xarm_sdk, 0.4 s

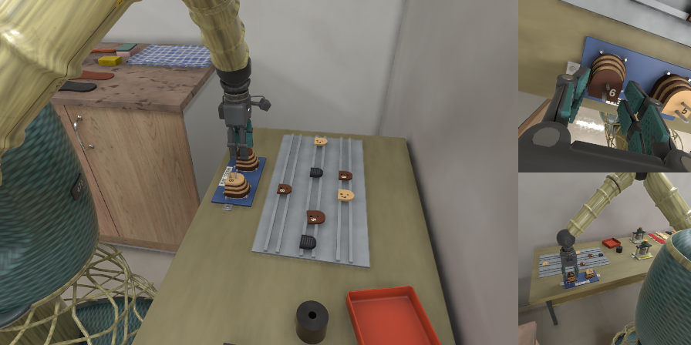R 543 234 63, 1 0 -100, -29 -96 0, 51. Base. Camera 535 -573 591, 5 79 -61, 99 -10 -4
arm.set_servo_cartesian([542.7, 234.4, 62.9, 179.9, -0.5, -16.8])
arm.set_gripper_position(389)
base.move(0.0, 0.0, 0.0)

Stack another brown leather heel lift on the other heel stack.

arm.set_servo_cartesian([547.7, 225.7, 94.3, 179.9, -0.5, -16.3])
